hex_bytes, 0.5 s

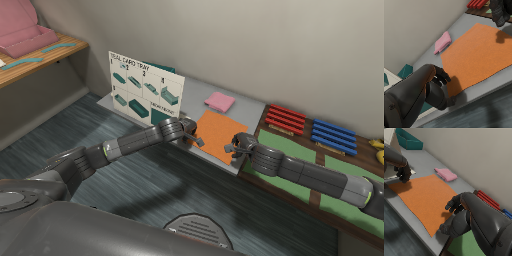R 174 566 324, -18 97 15, 19 -11 98, 41, tips 15 19 124, 21 75 126, 4 75 125, -12 76 122, -27 78 109. L -14 597 406, -3 100 8, -47 6 -88, 40, tips 15 -19 124, 21 -74 125, 4 -74 125, -13 -75 122, -28 -77 109. Base. Head 14 52. Camera 1442, 0 79 61, 100 0 0

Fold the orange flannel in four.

8836F79567C38379B8921800800800800800800800800800800800800800800800800800800800800800943800800800800800800800800800800800800800800800800800800800800
